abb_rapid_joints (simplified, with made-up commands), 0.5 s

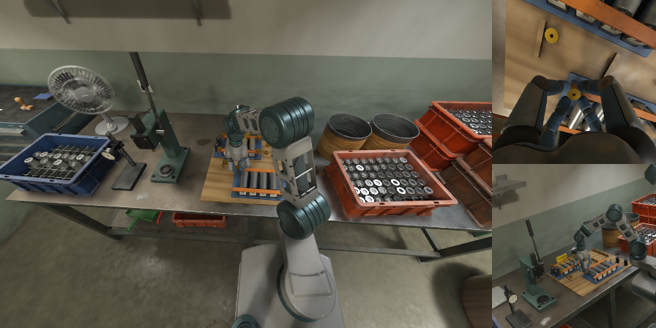R joints -7 -30 23 106 0 51 151, 527 253 901, 0 0 -100, -39 -92 0, 24, tips 0 -22 157, 22 0 157, 0 22 157, -22 0 157. Torso joints 576. Base. Head 4 50. Camera 16 169 1543, 64 5 -77, 8 -100 0
MoveAbsJ [-7.3,-29.9,23.1,106.0,-0.4,50.9,150.6], v10, fine, tool0;
g_MoveTo 24.5;
Set_thumb [0.0,-21.7,157.4];
Set_index [21.7,0.0,157.3];
Set_middle [0.0,21.8,157.4];
Set_ring [-21.7,0.0,157.3];
Set_torso [576.2];
Set_base [0.0,0.0,0.0];
Set_head [4.5,50.4];

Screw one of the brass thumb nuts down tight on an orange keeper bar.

MoveAbsJ [1.1,-41.3,25.4,102.3,-0.1,51.9,87.1], v100, fine, tool0;
g_MoveTo 32.5;
Set_thumb [0.0,-26.4,157.5];
Set_index [25.7,0.0,157.3];
Set_middle [0.0,25.8,157.4];
Set_ring [-25.7,0.0,157.5];
